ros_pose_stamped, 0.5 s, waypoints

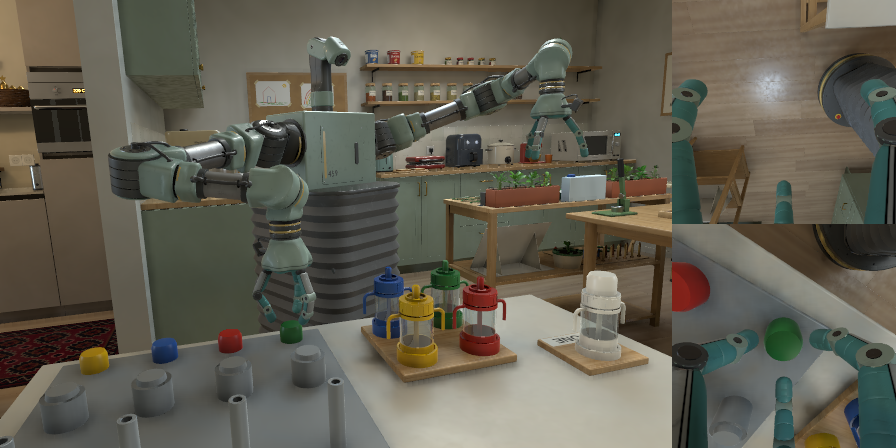R 339 -385 62, 0 0 -100, 46 89 0, 55, tips 0 -35 147, 31 18 147, -31 18 147. L 526 339 336, 0 0 -100, 0 -100 0, 142, tips 0 82 147, 71 -41 147, -71 -41 147. Base. Camera 1006 -870 373, -72 67 -17, 68 73 -4
right_pose: {position: {x: 0.3390, y: -0.3850, z: 0.0620}, orientation: {x: 0.239, y: 0.971, z: 0.001, w: 0.000}}
right_gripper: {position: 0.0551}
right_thumb: {thumb_x: 0.0000, thumb_y: -0.0351, thumb_z: 0.1466}
right_index: {index_x: 0.0306, index_y: 0.0176, index_z: 0.1469}
right_middle: {middle_x: -0.0315, middle_y: 0.0181, middle_z: 0.1466}
left_pose: {position: {x: 0.5259, y: 0.3390, z: 0.3364}, orientation: {x: 1.000, y: 0.000, z: -0.001, w: 0.000}}
left_gripper: {position: 0.1421}
left_thumb: {thumb_x: 0.0000, thumb_y: 0.0820, thumb_z: 0.1466}
left_index: {index_x: 0.0711, index_y: -0.0410, index_z: 0.1465}
left_middle: {middle_x: -0.0711, middle_y: -0.0410, middle_z: 0.1465}
base: {forward: 0.0000, left: 0.0000, turn_left: 0.000}

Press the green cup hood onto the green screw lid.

right_pose: {position: {x: 0.3394, y: -0.3847, z: 0.0315}, orientation: {x: 0.239, y: 0.971, z: 0.001, w: 0.001}}
right_gripper: {position: 0.0499}
right_thumb: {thumb_x: 0.0000, thumb_y: -0.0338, thumb_z: 0.1469}
right_index: {index_x: 0.0293, index_y: 0.0170, index_z: 0.1467}
right_middle: {middle_x: -0.0291, middle_y: 0.0168, middle_z: 0.1470}
